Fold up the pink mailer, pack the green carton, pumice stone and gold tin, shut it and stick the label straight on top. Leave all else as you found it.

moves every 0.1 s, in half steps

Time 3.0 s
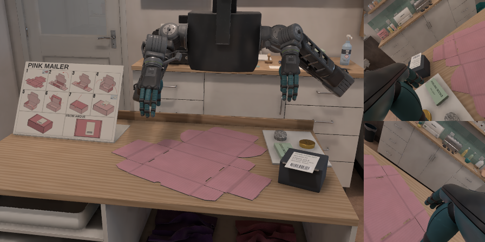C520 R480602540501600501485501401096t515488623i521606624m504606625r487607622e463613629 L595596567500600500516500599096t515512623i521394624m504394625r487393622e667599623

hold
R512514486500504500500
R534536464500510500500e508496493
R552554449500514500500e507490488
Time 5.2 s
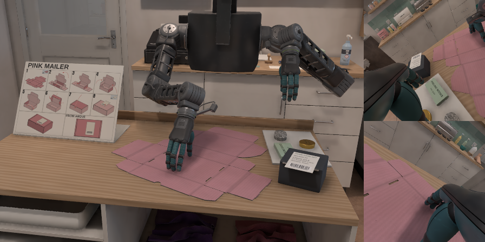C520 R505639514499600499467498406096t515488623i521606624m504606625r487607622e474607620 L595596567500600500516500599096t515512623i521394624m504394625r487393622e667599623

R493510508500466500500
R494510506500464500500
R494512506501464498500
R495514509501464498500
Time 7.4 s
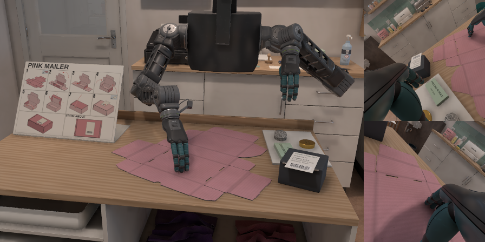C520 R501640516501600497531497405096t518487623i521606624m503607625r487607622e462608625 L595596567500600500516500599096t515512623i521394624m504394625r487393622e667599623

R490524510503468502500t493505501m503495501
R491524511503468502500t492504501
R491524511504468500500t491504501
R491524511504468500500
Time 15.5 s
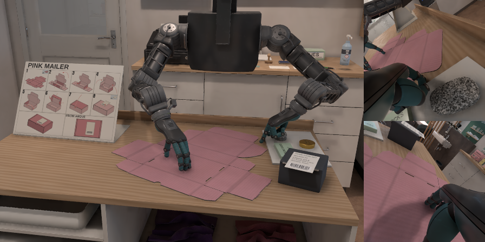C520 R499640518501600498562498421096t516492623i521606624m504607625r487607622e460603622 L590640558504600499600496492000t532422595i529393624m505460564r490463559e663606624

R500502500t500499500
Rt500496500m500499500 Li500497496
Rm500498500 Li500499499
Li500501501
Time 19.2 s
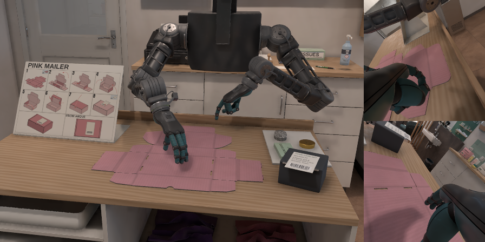C520 R497632514502600495554495416096t515488623i521606624m504605626r487607622e460601621 L551625584505600501599495514000t532422595i528390621m505460564r490463559e645614617

R487494467488536498500 L462470409496484511500
R487498467486536497500 L457492402495480513500
R488498465486536497500 L454500400494480515500
R486498464487536495500 L452506399493480517500
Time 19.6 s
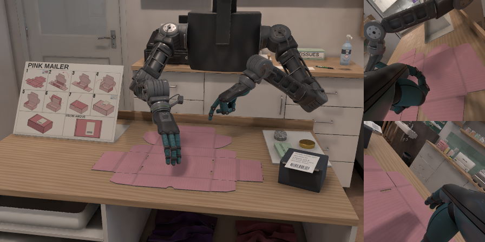C520 R495630506502599486531486406096t515487623i521606624m504606626r487607622e462602621 L543619565497600499597503524000t532422595i528390621m505460564r490463559e636612610

R488498465489534496500 L452508399493480517500
R487498467488534498500 L452508399493478517500
R485498466488536498500 L454508400491478516500
R487498470488532498500 L454508400491478516500
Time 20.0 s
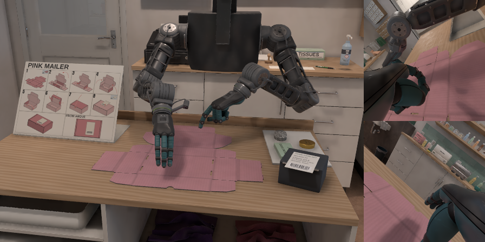C520 R492630498500597477504477403096t515488623i521606624m504606626r487607622e466602620 L532621543486599493591516539000t532422595i528390621m505460564r490463559e625611606

R492498477490524497500 L454508400493478517500
R497498485494514499500 L458506412494482515500
L466506430494486510500
L481504457494490506500
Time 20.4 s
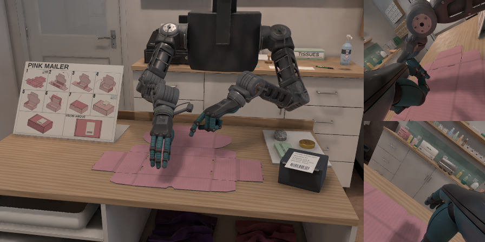C520 R491629495498596473492473404096t515488623i521606624m504606626r487607622e469602618 L523622525478597488584525549000t532422595i528390621m505460564r490463559e614608602

L492504482e496494495
hold
hold
L500500500
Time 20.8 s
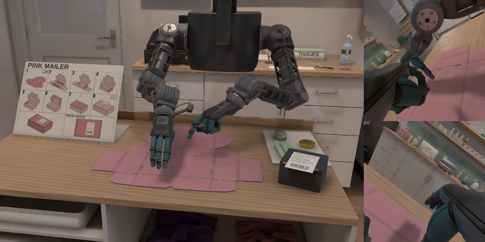C520 R491630495498596473492473404096t515488623i521606624m504606626r487607622e469602618 L522622522477596486582527550000t532422595i528390621m505460564r490463559e614608601

R496500500 L497500501
R492500502500502500500 L493500501 B500501501
R485500503 L486500501 B500503503
R476500505500502500500 L477500503500502500500 B500506505
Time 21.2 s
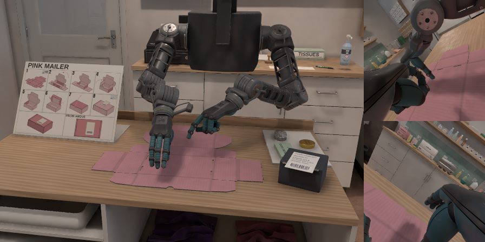C520 R490630495498596473492473404096t515488623i521606624m504606626r487607622e469602619 L521622522477596486582527551000t532422595i528390621m505460564r490463559e613607601

R467500509500502500500 L471500506 B500508506
R459500511500504500500 L462500506500504500500 B500510508
R451502513500504500500 L454500508500504500500 B500512510
R444500514500504500500 L448500510499504502500 B500514511
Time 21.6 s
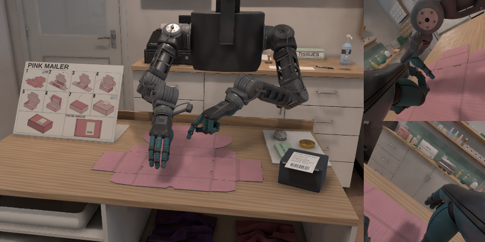C520 R490630495498596473492473404096t515488623i521606624m504606626r487607622e470604619 L521622522477596486582527550000t532422595i528390621m505460564r490463559e614606601

R440500516500504500500 L446500510500504500500 B501515512
R436500519500506500500 L440502512500506500500 B501516513
R432500519500506500500e458504522 L436500512500506500500 B500516514
R431498520500506500500 L435500513500506500500 B500517514
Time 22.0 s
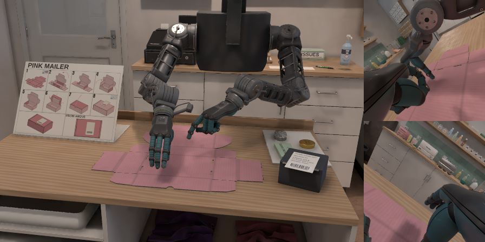C520 R490630495498596473492472404096t515488623i521606624m504606626r487607622e471605619 L521622522477596486582527550000t532422595i528390621m505460564r490463559e615604602

R432502523 L437500514500506500500 B501517514
R432500519500506500500 L437500513500506500500 B502517514
R436498516500506500500 L440498512 B502516513
R439500518500506500500 L442500513500504500500 B501515513
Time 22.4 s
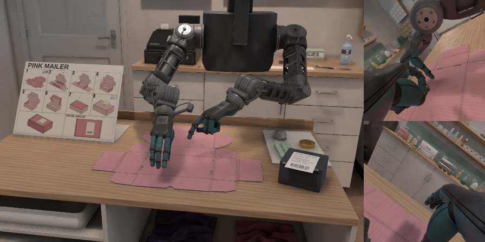C520 R490629494498596472492472404096t515488623i521606624m504606626r487607622e473606618 L522622522477596486582527550000t532422595i528390621m505460564r490463559e616601602

R442500520500504500500 L446500513499504502500 B501513511
R451500518500504500500 L454502513500504500500 B501512510
R456498512 L461500508500504500500 B501510509
R467500509500502500500 L467498506 B501509507
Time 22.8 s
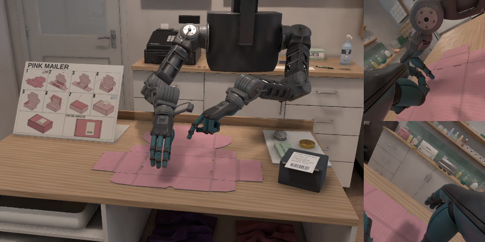C520 R491629495498596472492472404096t515488623i521606624m504606626r487607622e474607619 L522622523477596486582527551000t532422595i528390621m505460564r490463559e616598603

R474500508 L476500505500502500500 B501506505
R484500504500502500500 L485498503 B501504503
R489500503 L493500501
hold
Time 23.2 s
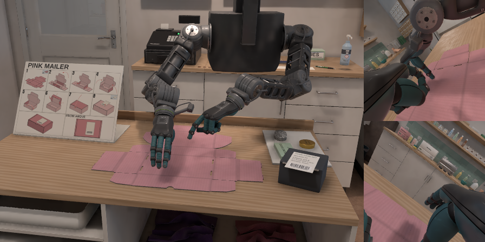C520 R491630494498596472492472404096t515488623i521606624m504606626r487607622e475607619 L522622522477596486582527551000t532422595i528390621m505460564r490463559e616597603

hold
hold
hold
hold
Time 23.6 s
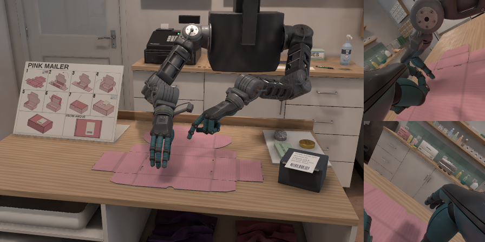C520 R490630495498596472492472404096t515488623i521606624m504606626r487607622e475607619 L522622522477596486582527551000t532422595i528390621m505460564r490463559e616597603

Re493494501
Re479482500
Re470472499
Re468468500
